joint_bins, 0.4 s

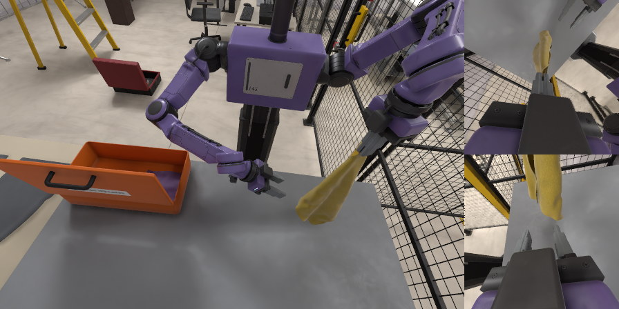R joints 60 32 110 98 -62 -61 -29, 478 73 1039, -7 82 -57, 100 8 0, 46. L joints 158 29 34 89 -2 -106 -3, 493 222 1287, 0 0 -100, -91 -42 0, 2. Torso joints 836. Base. Camera 858 -63 1657, -62 -5 -78, -14 99 4

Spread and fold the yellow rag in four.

128 128 128 128 128 128 128 125 128 128 128 128 128 128 128 0 128 128 128 128
